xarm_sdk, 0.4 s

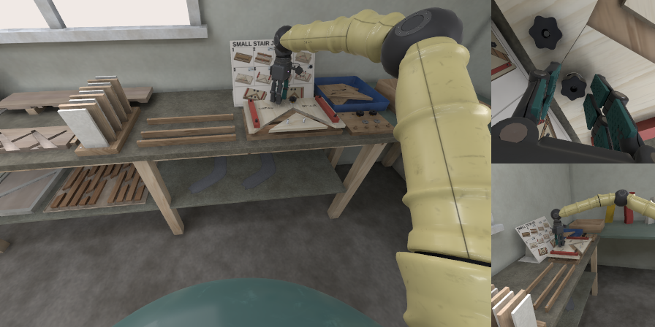R 984 -191 74, 0 -1 -100, -79 61 -1, 44. Base. Head -2 45. Camera 132 -4 494, 71 -3 -71, -4 -100 0
arm.set_servo_cartesian([983.6, -191.4, 74.4, -179.6, -0.3, -127.5])
arm.set_gripper_position(332)
base.move(0.0, 0.0, 0.0)
head.move(-2.3, 44.9)

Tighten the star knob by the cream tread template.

arm.set_servo_cartesian([983.8, -192.4, 73.2, -179.6, -0.3, -94.7])
base.move(0.0, 0.1, 0.0)
